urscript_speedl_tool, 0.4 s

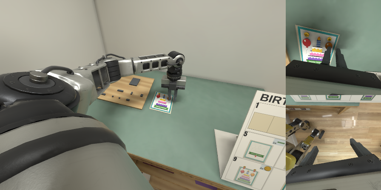R 388 286 -104, 0 100 0, 100 0 -7, 100. L 156 451 449, 8 99 -15, 95 -12 -29, 16. Base. Head 49 44. Camera 1323, 0 69 72, 100 0 0

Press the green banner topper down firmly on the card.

speedl(in_tool([0.000, 0.000, 0.000, 0.00, 0.00, 0.00]), a=5) # right
rq_move(24) # right
speedl(in_tool([-0.041, -0.013, -0.021, 0.00, 0.00, 0.00]), a=5) # left
rq_move(218) # left
set_base([0.000, 0.000, 0.000])
set_head([0.00, 0.00])
